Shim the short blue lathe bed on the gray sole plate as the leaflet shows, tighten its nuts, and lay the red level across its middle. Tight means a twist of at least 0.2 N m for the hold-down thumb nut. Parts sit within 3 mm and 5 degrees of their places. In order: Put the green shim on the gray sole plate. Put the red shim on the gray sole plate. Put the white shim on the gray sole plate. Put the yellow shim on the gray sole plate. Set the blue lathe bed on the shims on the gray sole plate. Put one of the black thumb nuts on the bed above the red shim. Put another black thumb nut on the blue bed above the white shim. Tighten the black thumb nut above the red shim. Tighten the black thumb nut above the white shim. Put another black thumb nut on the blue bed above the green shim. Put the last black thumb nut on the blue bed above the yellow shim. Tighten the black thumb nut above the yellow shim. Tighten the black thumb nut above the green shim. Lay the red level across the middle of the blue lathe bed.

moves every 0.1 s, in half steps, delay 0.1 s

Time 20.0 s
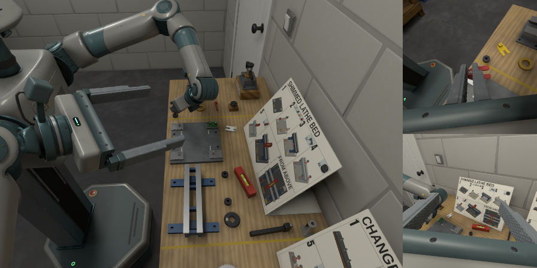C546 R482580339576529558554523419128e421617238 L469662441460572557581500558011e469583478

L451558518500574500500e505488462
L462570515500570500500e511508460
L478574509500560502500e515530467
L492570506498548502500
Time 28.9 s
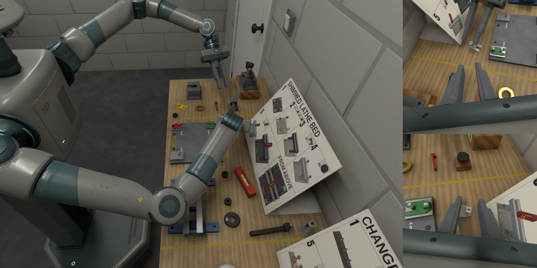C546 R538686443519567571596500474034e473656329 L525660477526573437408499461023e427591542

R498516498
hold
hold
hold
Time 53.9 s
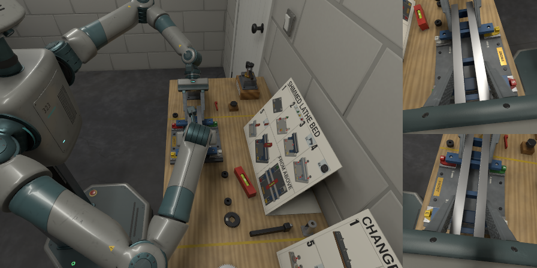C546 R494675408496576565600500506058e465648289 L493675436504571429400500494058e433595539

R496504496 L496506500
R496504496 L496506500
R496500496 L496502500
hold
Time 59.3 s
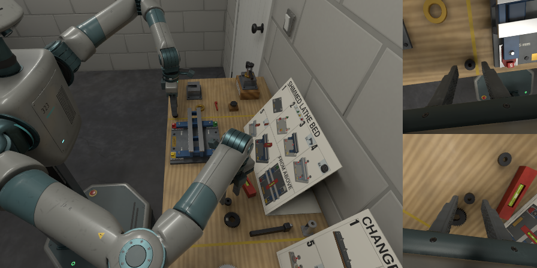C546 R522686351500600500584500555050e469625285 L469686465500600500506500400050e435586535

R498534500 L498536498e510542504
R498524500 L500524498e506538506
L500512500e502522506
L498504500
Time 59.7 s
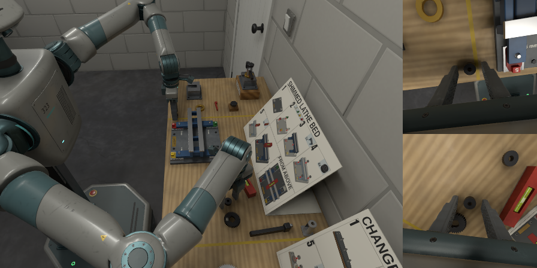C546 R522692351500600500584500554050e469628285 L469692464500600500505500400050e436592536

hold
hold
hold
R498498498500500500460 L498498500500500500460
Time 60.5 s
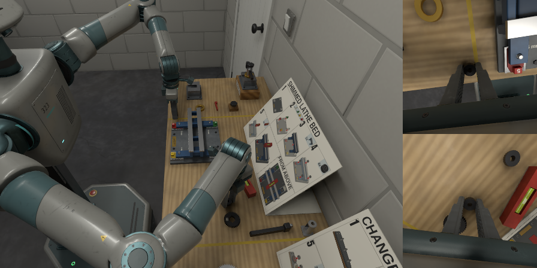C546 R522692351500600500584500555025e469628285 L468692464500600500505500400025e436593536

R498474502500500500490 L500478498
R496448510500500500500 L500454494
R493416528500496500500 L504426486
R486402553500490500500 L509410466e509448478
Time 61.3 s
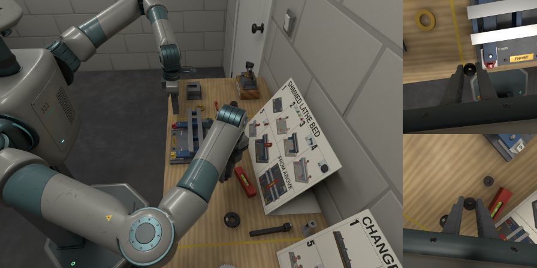C546 R518672370500600500577500563025e476618298 L473676451500600501506501400025e443581525

R465500647500476500500 L516518443
R467508639500480500500 L507520468
R470518619502484498500
R475526593502488498500
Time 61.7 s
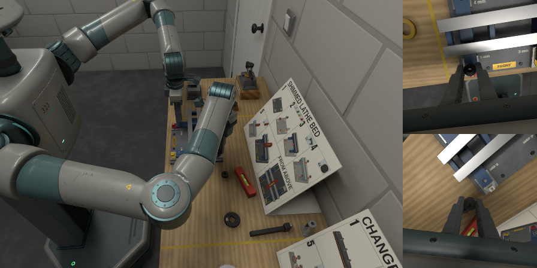C546 R513674394500600499569501573025e481618317 L475679443500600500506500400025e449582519

R484532559
R489528530
R496518510
hold
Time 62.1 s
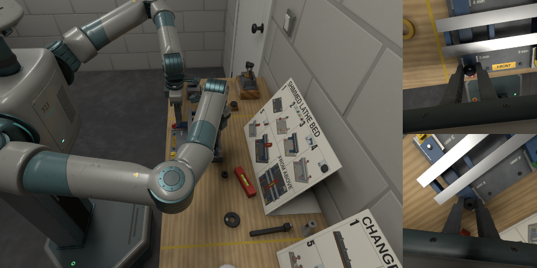C546 R511679402500600500567500575025e481621323 L475679443500600499506499400025e449583519

hold
hold
R498502500500500502500 L498502498
R500506500 L498508498502500500500
R500510500 L498510498
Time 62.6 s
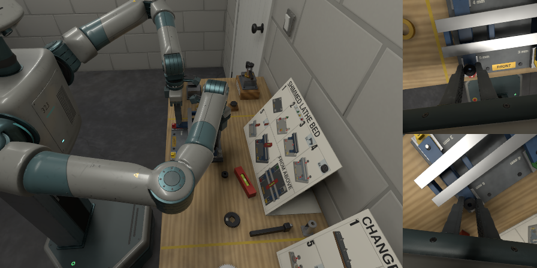C546 R511680402500600500567500575025e482622323 L475680443500600500506500400025e449583519

R500510500 L500510498
R498508498 L498508498
R496506498 L498508498
R496506498 L498508498
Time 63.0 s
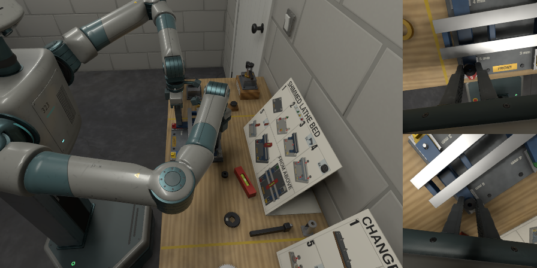C546 R512681403499600500566500575025e481623323 L475681443500600500506500400025e450584518

R498506498 L498506498
hold
hold
hold
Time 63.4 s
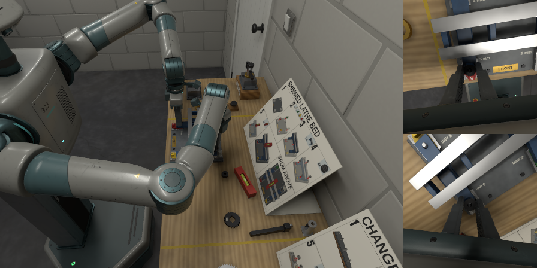C546 R512682402499600500566500575025e481623323 L475682443500600500506500400025e451585518

R498498500500540500500
R498498500500580500500 L498500498500506500500
R498498500500612500500 L498500498500544500500
R498498500498620500500 L498500498500586500500e502508500
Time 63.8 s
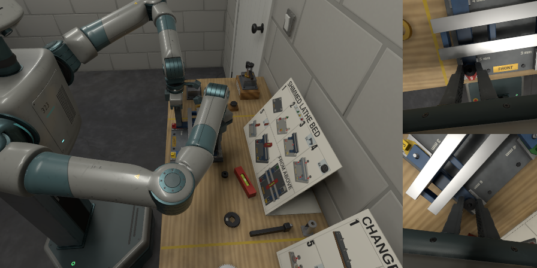C546 R512682402500600500589500546025e481624323 L475682443500600500500500400025e451585518

R498498500498622500500 L498500498500618500500
R498498500500622500500 L498500498500630500500
R496498500500622500500 L498500498500632500500e502512502
R496498500500622500500 L498500498500632500500
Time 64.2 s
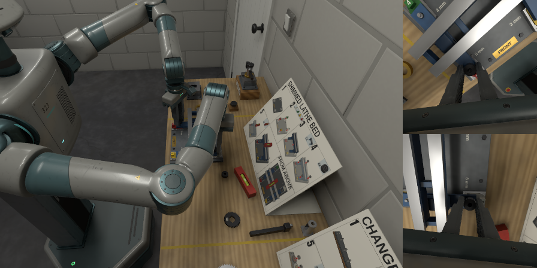C546 R512683402500600500597500476025e481626324 L475682443500600500434500425025e450586519

R496498500500622500500 L498500498500632500500e504508496
R496498500500622500500 L498500498500632500500
R496498500500620500500e500492498 L498500498500634500500
R496498500500620500500 L498500498500634500500
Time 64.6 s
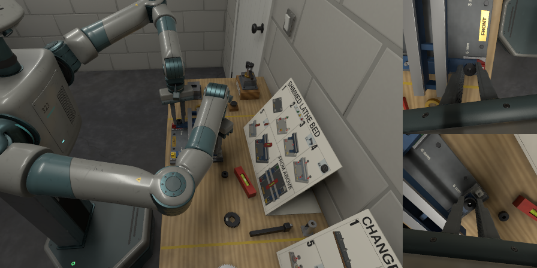C546 R512683402500600500557500418025e481628324 L475683443500600500400500493025e450588519

R496498500500622500500 L498500498502634500500e504510500
R496498500500622500500 L498498498502632500500
R496498500500622500500 L498498498502632500500e504506496
R496498500500622500500 L498498498500632500500
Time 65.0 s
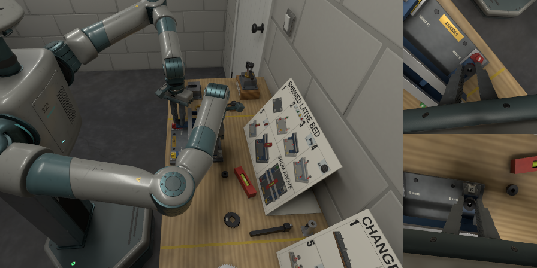C546 R512683402500600500489500401025e481628324 L475683443500600500425500566025e450589520

R496498500500622500500e500494504 L498498498500632500500e502508498
R496498500500622500500e502484500 L496498498500632500500
R496498500500620500500 L496498498502632500500
R496498502500622500500 L496498498502632500500
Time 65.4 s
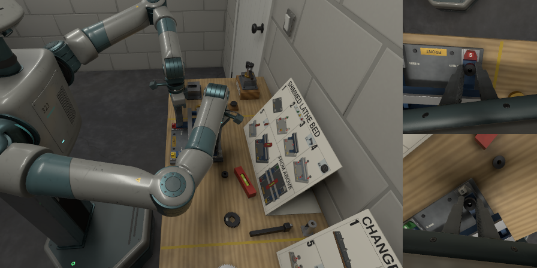C546 R512683402500600500426500433025e481626323 L475683443501600500493500600025e450590520

R496498502500622502500 L496498498502632500500e504506496
R496498502500616502500 L496498498502632502500
R496498502500582502500 L496498498502632502500
L496498498502624500500e504508498
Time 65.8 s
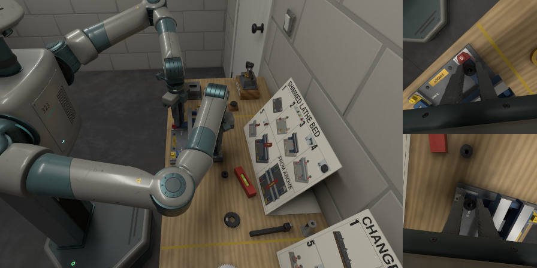C546 R512683402500600500400500493025e481628324 L475683443500600500565500576025e451591520

L496498498500588500500
L498498500500546500500
hold
hold
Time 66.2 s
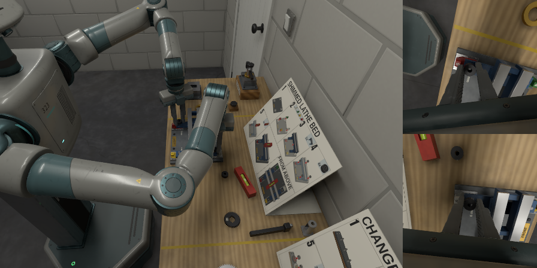C546 R512683402500600500400500499025e481629324 L475683443500600500589500545025e451592520

hold
R498498500500500500500 L498498500500500500500
hold
hold
hold
R498498500500500500500
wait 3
R498498500500498500514 L496498500500500500514
R498498500500498500510 L498498500500500500509
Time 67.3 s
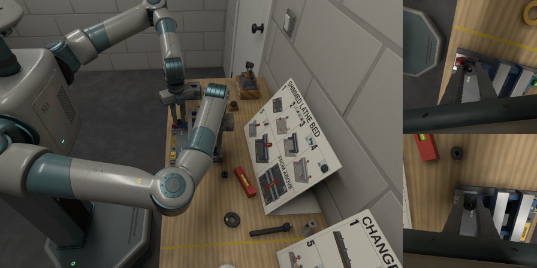C546 R512683402500600500400500500026e481629324 L475683443500600500589500545028e451592520

hold
R498498498500500500500 L498498498
hold
L498498498500474500500
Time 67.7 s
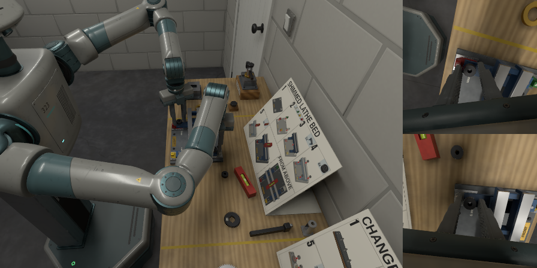C546 R512683403500600499400500500035e481628325 L475683443500600500589500545034e451592521

L498498498500430500500
R498498498502472500500e502478496 L498498498500394500500e502498496
R498498500502430500500 L498498498500376500500
R498496500502392500500 L498498498500372500500
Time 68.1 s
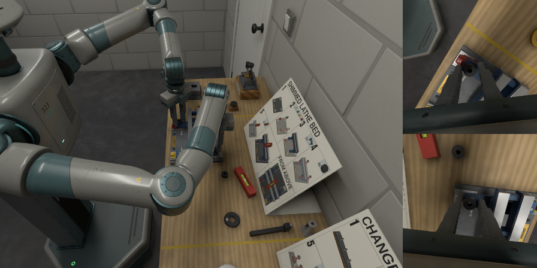C546 R512683402500600500401500485035e481626324 L475683443500600500557500582034e451591520

R496498500500374500500 L498498498500370500500e502496496
R498498500500368500500 L498498500500368500500
R498498498500366500500 L498498498500368500500
R498496498502364500500 L498498498500366500500e502494496
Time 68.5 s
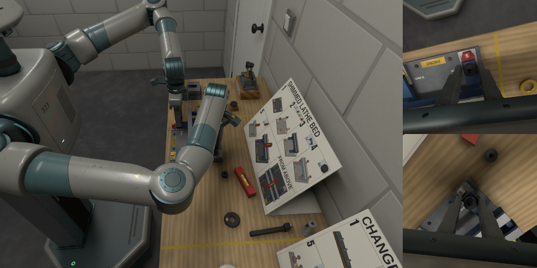C546 R512683403499600500439499421035e481623324 L475683443500600500482500598034e451591520

R498498498502364500500 L498498498500366498500
R498498498502364500500 L498498498500366498500
R498498498502364500500 L498498498500368498500e502494496
R498498500502366500500 L498498498500368500500
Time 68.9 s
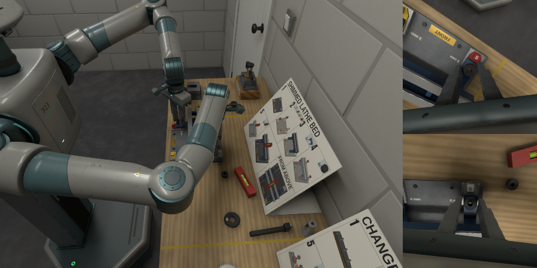C546 R511683402499600500514500401035e482622323 L475683443500600500418500557034e451590520

R498498500500366498500 L500498498500368500500e502490496
R498498498500366498500 L498498498500366500500
R498498498500364500500 L498498500500366500500
R498498498502364500500 L498498500500366500500e500494498
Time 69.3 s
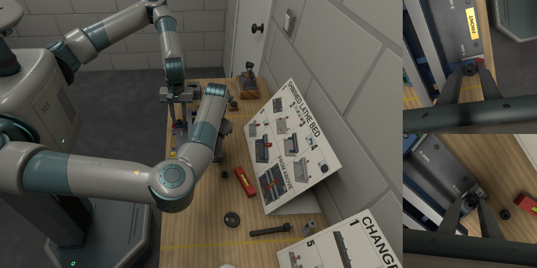C546 R511683402500600500581500441035e482620323 L475683443500600501402500481034e451588519

R498498500502364500500 L498498498500368498500
R498498500502364500500 L498498498500368498500
R498498498500366500500 L498498498500368498500e502494496
R498498498500366500500 L498498500500366500500
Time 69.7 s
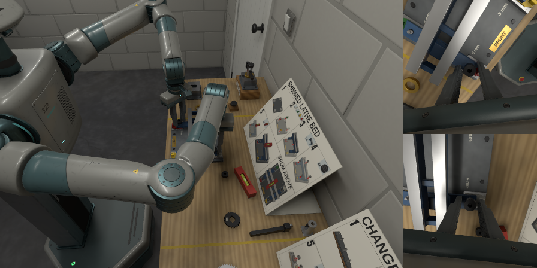C546 R511683403500600500598500518035e482619323 L475683443500600500444500417034e451587519

R498498498500366500500 L498498500500366500500
R498498498500364500500 L498498498500366500500e502492494
R498498498500364500500 L498498498500368498500
R498498498502364500500 L498498498500368498500
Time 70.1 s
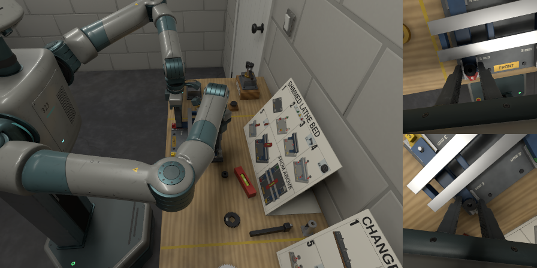C546 R512683402500600500556500583035e482618323 L475683443500600500520500402034e451585518

R498498500502366500500 L498498498500368498500e502492494
R498498498500366500500 L498498498500366500500
R498498498500366500500 L498498498500366500500
R498498498500364500500 L498498498500390500500e504494494
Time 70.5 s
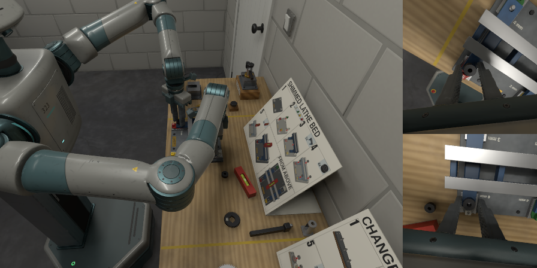C546 R511683402500600500479500598035e482617323 L475683443500600500583500445034e450584518

R498498500500364500500 L498498500500432500500
R498498498500388500500
R498498498500432500500
hold
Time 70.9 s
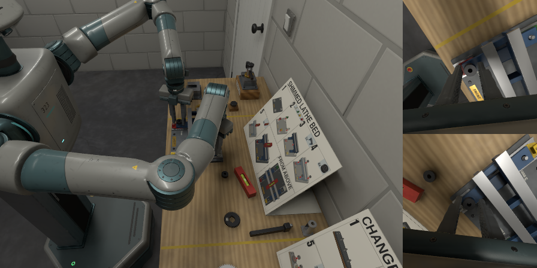C546 R511683403499600500423500563035e482616323 L475683443500600500596500472034e450583517

hold
hold
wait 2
R498498500500500498465 L498498498500500500466
hold
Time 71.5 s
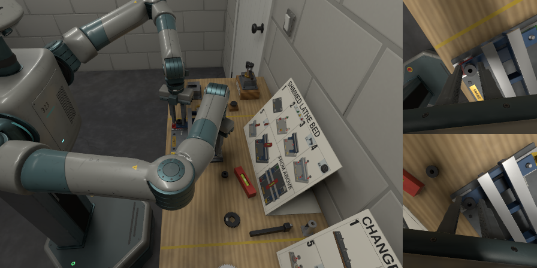C546 R512683403499600500421500562033e482616323 L475683443500600500596500472025e450583517

hold
hold
R496498500502506500500
R496498500502544500500
R496498500500586500500 L498498498500508500500
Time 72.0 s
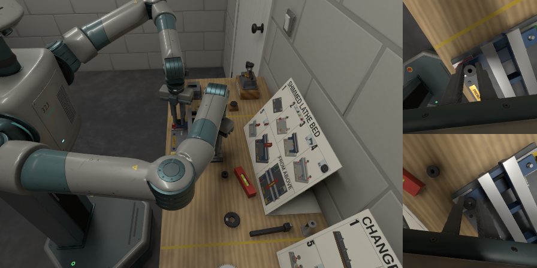C546 R512683402500600500422500563025e482616323 L475683443500600500596500472024e450583517

R496498500500620500500 L498498498500544500500
R496498500500632502500 L498498498500586500500
R496498500500636500500 L498498498500618500500e502510500
R496498500500636500500 L498498498500630500500
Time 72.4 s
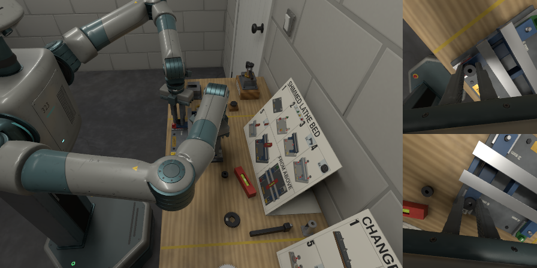C546 R512683402500600500478500598025e482617323 L475683443500600500583500444024e451584518

R496498500500636500500 L498498498500632500500
R496498500502636500500 L498498498500634500500e502510502
R496498502502636500500 L498498498500634500500
R496498502500636500500 L498498498500634500500
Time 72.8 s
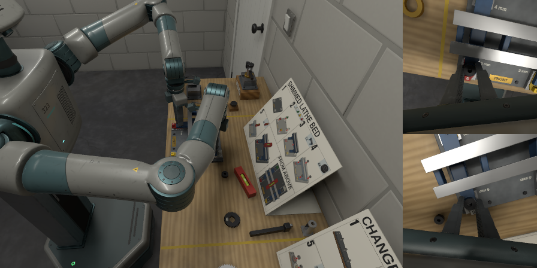C546 R512683402500600500555500583025e482618323 L475683443500600500520500402024e451585518

R496498502500636500500 L498498498500632500500e502510502
R496498502500636500500 L498498498500632500500
R496498502502636500500 L498498498500632500500
R496498502502636500500 L498498498500634500500e502510502
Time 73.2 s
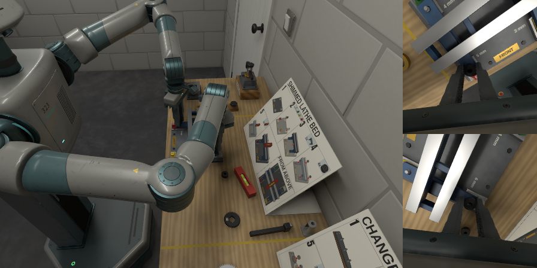C546 R512683402500600499598500518025e482619323 L475683443500600500444500417024e451587519

R496498502500636500500 L498498498500634500500
R496498502500636500500 L498498498500634500500
R498498502500636500500 L498498500500632500500e502508500
R498498502500636500500 L498498500500632500500
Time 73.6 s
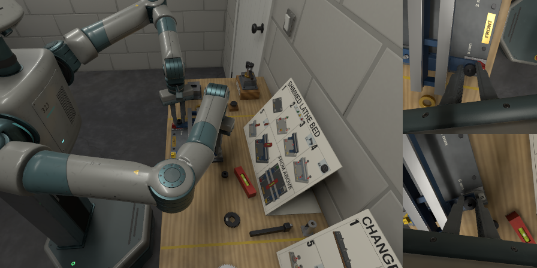C546 R512683402499600500582500442025e482620323 L475683443500600500402500481024e451589520

R498498502500636500500 L498498500502634500500
R498498502500636498500 L498498500502634500500e504510498
R498498502500636498500 L498498500500634500500
R498498500500634500500 L498498498500632500500e502504498
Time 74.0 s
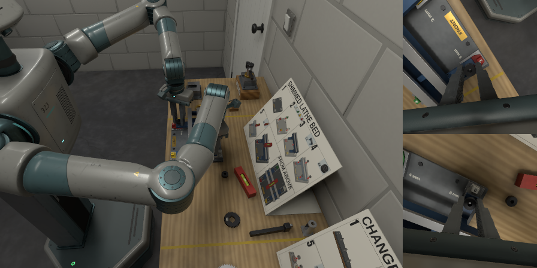C546 R512683402499600500515500401025e481622323 L475683443500600500418500557024e451590520

R498498500500634500500e500504504 L498498498500632500500
R498498500500636500500 L498498498502634500500
R498498500500636500500 L498498498500634500500
R498498500500636500500 L498498500500634500500e502508498
